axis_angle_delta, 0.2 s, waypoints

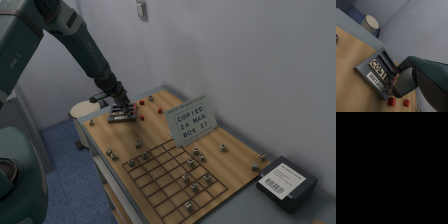R 521 359 48, 19 -20 -96, 51 86 -8, 13, tips 15 26 124, 15 66 125, 7 44 71. Base. Camera 207 -482 655, 43 69 -58, 82 -57 -6

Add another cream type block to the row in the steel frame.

position: 1.1 -0.3 1.6; rotation: 0.15 0.15 -0.98 1.5; gripper: 1.6; thumb: 0.0 -0.1 0.0; index: -0.1 0.4 0.0; middle: 0.0 0.0 0.0
base: 0.0 0.0 0.0
